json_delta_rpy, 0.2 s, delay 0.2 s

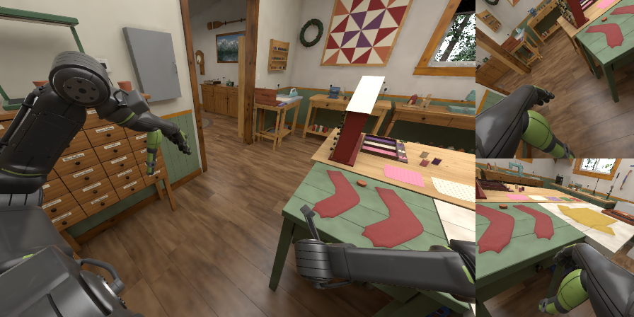R 470 -63 844, 45 8 -89, 45 -88 15, 74, tips 15 2 125, 21 91 126, 4 91 125, -12 92 122, -27 92 108. L 316 385 1115, 0 0 -100, -100 0 0, 96, tips 15 12 123, 21 -106 124, 4 -106 125, -13 -107 122, -28 -104 102. Base. Head 31 31. Camera 99 49 1333, 74 44 -51, 51 -86 0

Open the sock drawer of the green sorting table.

{"right": {"position": {"x": 15.9, "y": -18.8, "z": -28.6}, "rotation": {"roll": 3.8, "pitch": -3.0, "yaw": -10.4}}}
